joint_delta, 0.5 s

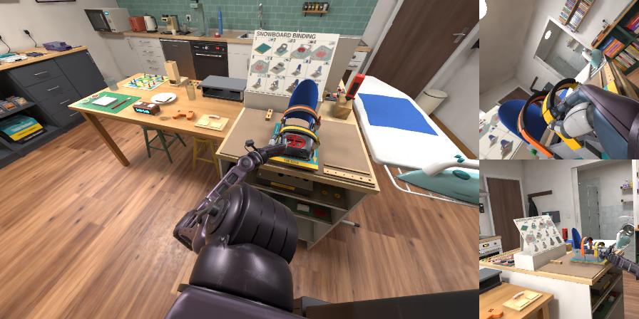R joints 34 6 105 110 72 17 -17, 12 -622 117, -11 -98 14, -99 11 4, 0, tips 14 34 104, 19 46 106, 3 43 105, -9 36 47, -18 35 43. Torso joints 650. Base. Head -78 46. Camera 66 -82 512, 14 -68 -72, -98 -20 0

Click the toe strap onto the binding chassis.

R439483466483453546544500t499523489i498485494m502492495r500500500l500500500 B500500500
